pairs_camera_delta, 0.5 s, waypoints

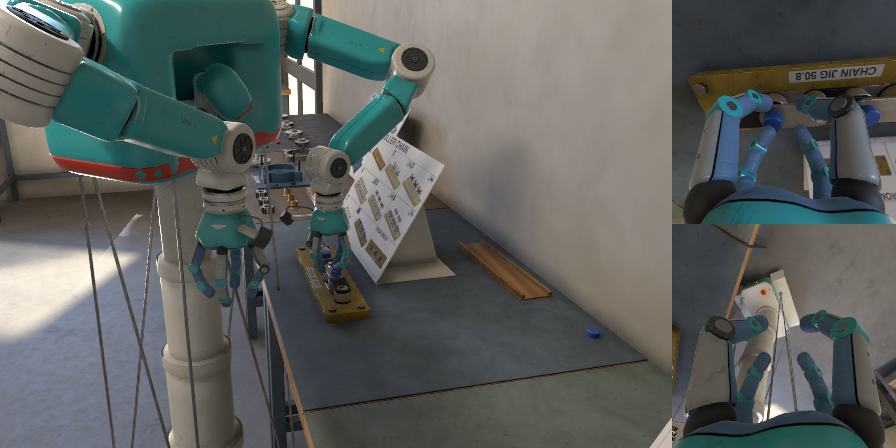R -154 96 903, 0 94 34, -100 -2 4, 44, tips 0 -29 123, 29 0 123, 0 29 123, -29 0 123. L -14 83 1304, 1 94 34, -80 -19 56, 32, tips 0 23 123, 24 0 123, 0 -21 120, -23 0 123. Base. Camera 597, -1 -94 -34

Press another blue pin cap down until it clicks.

R: position x=+0 y=+0 z=+1 thumb thumb_x=+0 thumb_y=+0 thumb_z=+0 index index_x=-1 index_y=+0 index_z=+0 middle middle_x=+0 middle_y=+0 middle_z=+0 ring ring_x=+0 ring_y=+0 ring_z=+0 | L: position x=-2 y=+14 z=+6 rotation rx=+0.2 ry=-0.4 rz=+0.9 grip=+7 thumb thumb_x=+0 thumb_y=+0 thumb_z=+0 index index_x=+0 index_y=+0 index_z=+0 middle middle_x=+0 middle_y=-7 middle_z=+6 ring ring_x=+0 ring_y=+0 ring_z=+0 | base forward=+0 left=+0 turn_left=+0.0
